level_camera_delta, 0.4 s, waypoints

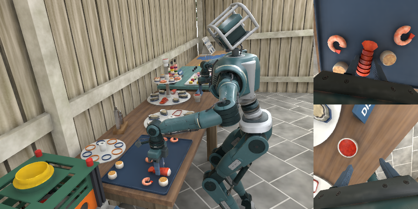R 328 577 1747, -1 100 -1, 91 2 40, 78. L -52 642 884, 0 100 0, 39 0 92, 38. Base. Camera 1446, -4 35 94, 99 10 0

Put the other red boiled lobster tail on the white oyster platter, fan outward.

R500499500 L503466513500500500496 B500500500
